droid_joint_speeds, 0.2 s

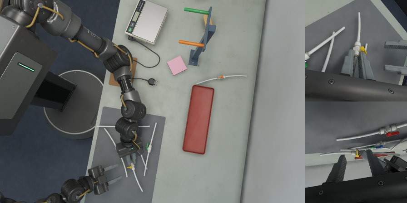R joints 23 39 -36 111 -44 -32 57, 533 -161 67, 55 55 -62, -72 70 -2, 45. L joints 38 7 -49 83 -44 -37 -112, 570 -93 49, 39 -65 -65, -66 -69 29, 12. Torso joints 797. Base. Camera 576 93 1175, -4 10 -99, 89 46 1

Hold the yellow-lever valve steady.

[0.00, 0.00, 0.00, 0.00, 0.00, 0.00, 0.00, 0.59, 0.00, 0.00, 0.00, 0.00, 0.00, 0.00, 0.00, 1.00, 0.000, 0.000, 0.000, 0.00]
